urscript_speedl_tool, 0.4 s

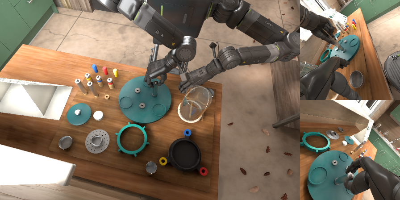R 33 623 396, 0 100 0, -100 0 -9, 19, tips 16 28 124, 25 62 126, 7 62 126, -10 43 56, -22 42 51. L 218 692 436, 0 100 0, 98 0 19, 96, tips 15 12 123, 21 -106 124, 4 -106 125, -13 -107 122, -28 -104 102. Base. Camera 755, 1 89 45, 100 -1 0

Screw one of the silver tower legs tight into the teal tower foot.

speedl(in_tool([-0.001, 0.002, 0.000, -0.01, 0.01, -1.03]), a=5) # right
rq_move(179) # right
set_thumb([-0.002, -0.014, 0.001]) # right
set_index([-0.001, 0.020, 0.001]) # right
set_middle([0.001, 0.018, 0.001]) # right
set_ring([0.000, -0.005, 0.009]) # right
set_little([0.000, 0.000, 0.000]) # right
speedl(in_tool([0.000, 0.000, 0.000, 0.00, 0.00, 0.00]), a=5) # left
rq_move(0) # left
set_thumb([0.000, 0.000, 0.000]) # left
set_index([0.000, 0.000, 0.000]) # left
set_middle([0.000, 0.000, 0.000]) # left
set_ring([0.000, 0.000, 0.000]) # left
set_little([0.000, 0.000, 0.000]) # left
set_base([0.000, 0.000, 0.000])
